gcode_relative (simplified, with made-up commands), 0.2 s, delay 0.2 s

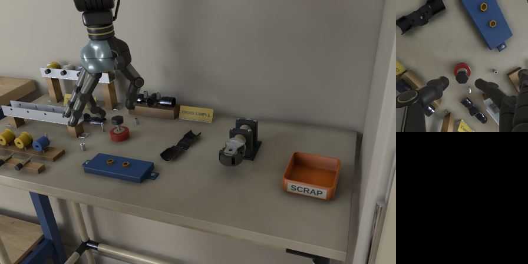R 575 309 95, 1 0 -100, -100 9 -1, 53, tips 0 -39 176, 30 113 166, 0 37 178, -30 112 167. Camera 272 -558 500, 46 74 -49, 83 -56 -6

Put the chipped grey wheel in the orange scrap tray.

G91 G1 X18.7 Y-43.8 Z-0.4 A0.1 B0.4 C-7.0 S63.9
M100 (index) 0.0 1.8 -1.8
M100 (ring) 0.0 2.7 -2.7
